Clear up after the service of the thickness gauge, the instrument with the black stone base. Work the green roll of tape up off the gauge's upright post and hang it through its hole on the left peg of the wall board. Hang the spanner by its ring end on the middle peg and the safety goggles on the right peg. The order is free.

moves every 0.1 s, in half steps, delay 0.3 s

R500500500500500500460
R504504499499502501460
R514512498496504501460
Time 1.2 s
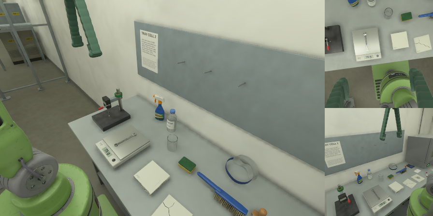C536 R432552401500600500568500427140e398517324

R533524494494510503500
R554540490491518503460
R570552486491522503460
R578560487493524501460
R582562485494524500460
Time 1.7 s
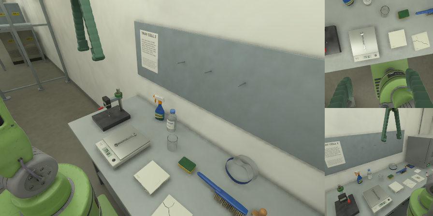C536 R437556400498600497564499423120e399517326

R587564484496522496460
R588564486497520494460
R585564486497520494460
R587564487499518493463
R588564486497518491500
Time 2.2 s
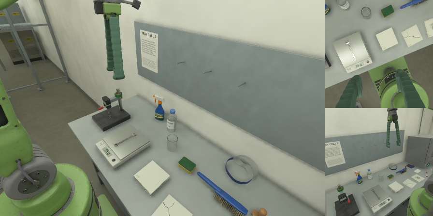C536 R457571397495600492547496412080e403517331

R587562484497516491500
R587564487500514492500
R587564487500514492500
R587564484500514492500
R588564486500512492500
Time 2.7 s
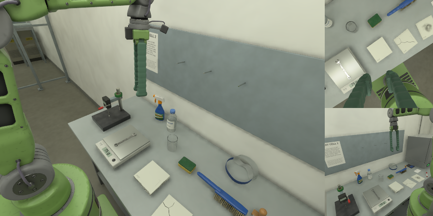C536 R482591392496600491530493405034e412518336

R587564487499510490500
R587564487500510489500
R587564487502510490500
R588564486502508490500
R590564487500506489500
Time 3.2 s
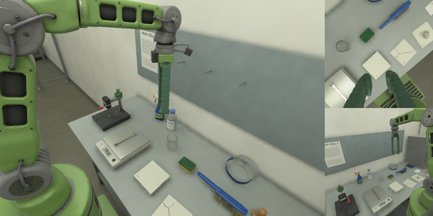C536 R506608388500600491518491402034e424522342

R590564487502506487500
R588562488502508487500
R590562487502506487500
R590564487502504487500
R588564488503504486500
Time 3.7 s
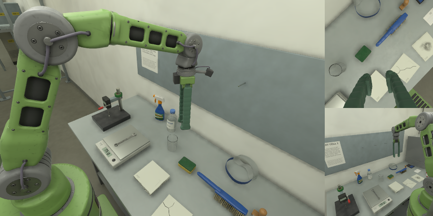C536 R530626384506599492509492401034e438527346

R588562488503504486500
R588562488503504486500
R590564487503504486500
R588564488502504484500
R590562487503502483500
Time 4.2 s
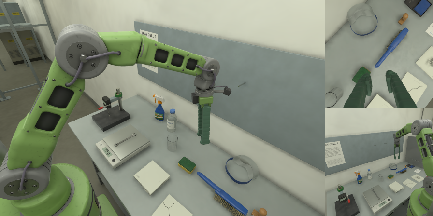C536 R553643380515599494503493400034e454536349

R588562488503502483500
R588564488505502485500
R587568490505502485500
R582572491503500483500
R578574492502500484500
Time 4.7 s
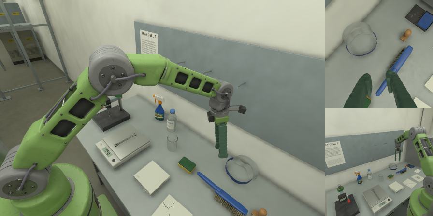C536 R577661376525597495499495400034e468548350

R577576494502500484500
R575580495503500486500
R568584496503500486500
R559582499502500487500
R551576501502500490500
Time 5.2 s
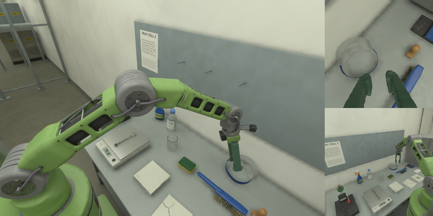C536 R598682373535594497498498400034e482565350

R538560503
R524540502
R511518503502498496500
hold
R501500501500500497500
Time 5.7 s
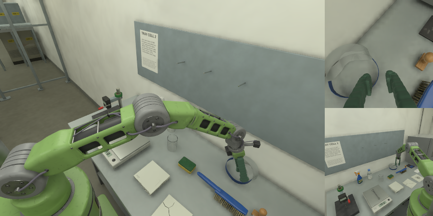C536 R611701372540591498497499400034e492585350

hold
hold
R500502500
R504510499
R511522498501500501500
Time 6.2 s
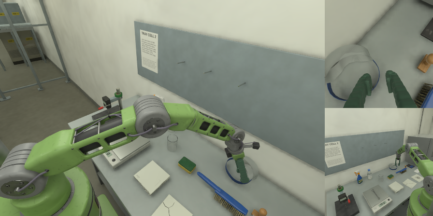C536 R612703372542591499497500400034e493587350

R517534498
R520540498500500503500
R520544501
R521544499
R520544498
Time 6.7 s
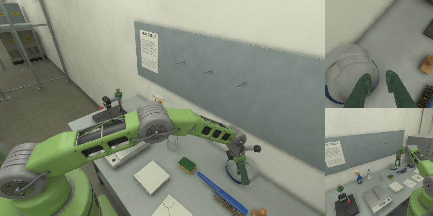C536 R615708372541591499497500400034e495592350

R518542499
R517536500
R514526500
R508512500
hold
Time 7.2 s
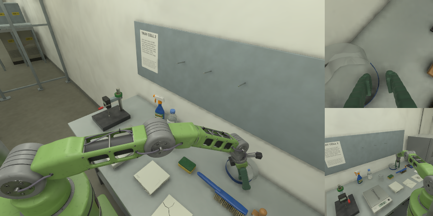C536 R620720371540592499497500400034e498610350

hold
R500500500501500499466
hold
R500500500
hold
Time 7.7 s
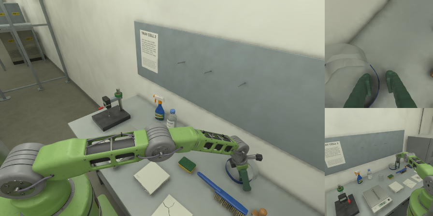C536 R621722372541591499497500400034e499616350

hold
hold
hold
hold
hold
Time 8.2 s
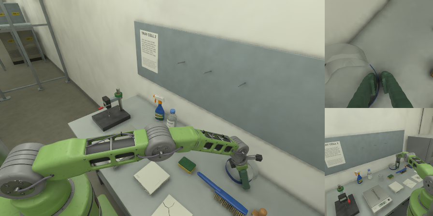C536 R621722371541591499497501400007e499615350

hold
hold
hold
R497488497
R495474494
R486448488
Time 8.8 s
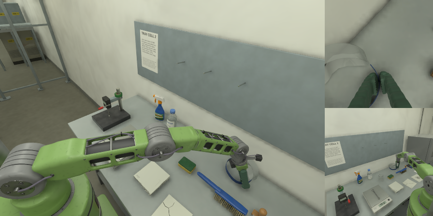C536 R621723371541591499497500400004e499615350

R479430484499496501500
R476418484492486500500
R475420488486476497500
R478432494483470497500
R480444497483468497500
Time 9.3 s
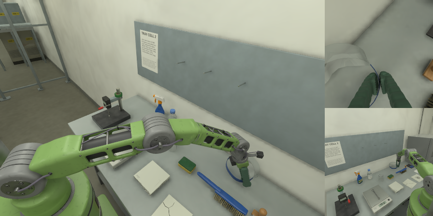C536 R619712369542591500499500400004e497601348

R482454501483468494500
R481454504483468494500
R480454505483468494500
R481456507483468494500
R481458509485468492500
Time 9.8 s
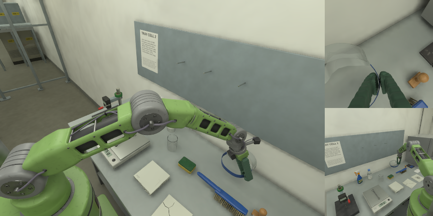C536 R613695368547588498526485405004e490579348

R478456512485468492500
R478458512485468492500
R478460515485468492500
R477462516485468492500
R475462518485468492500
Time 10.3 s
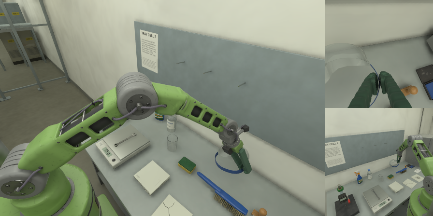C536 R608683370554584500551468421004e483565347

R477462519485468492500
R477464519485468492500
R477464522486468491500
R475464521485468490500
R475466521485468490500
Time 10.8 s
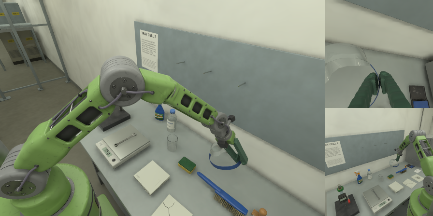C536 R601672374560580505569452446004e474554347

R475466523485468490500
R475464523486470488500
R475464523486470488500
R474466522485468487500
R474466522485468487500
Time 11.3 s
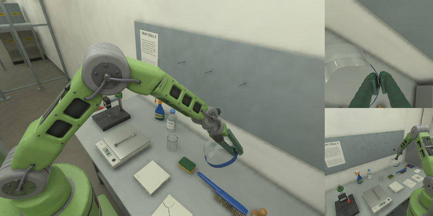C536 R595663380565575512576439476004e466545346

R472466523485470487500
R471468525485470487500
R474468525485470487500
R474468525486470485500
R471470525486470485500
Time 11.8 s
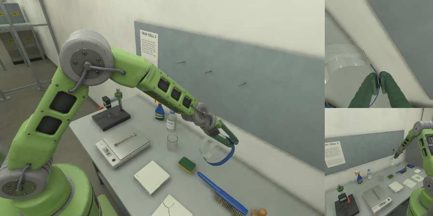C536 R588652386569569521569428508004e458538344

R472466523485470484500
R472466523484470483500
R474466525485472481500
R474466525486472483500
R474464522486472483500
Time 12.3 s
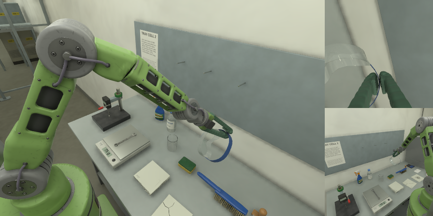C536 R582642392571562532552422536004e450532342

R474464522485472481500
R475464523485472478500
R474464525485472478500
R475464523486472480500
R477464525486472480500
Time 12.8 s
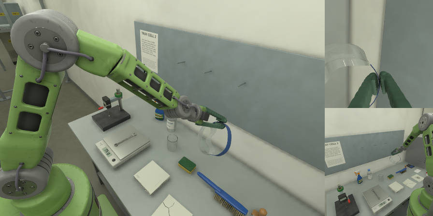C536 R575633398572555542525423558004e443528339

R479464525487474477500
R482464528487474477500
R484462529487474477500
R489462529488474476500
R492464532489474474500
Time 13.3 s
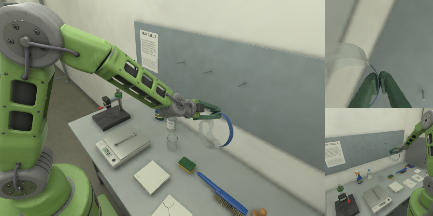C536 R568623405571546553492430571004e437525337

R499466534489476474500
R503466535488476473500
R509466538488476473500
R514466541490478471500
R524466546492480474500
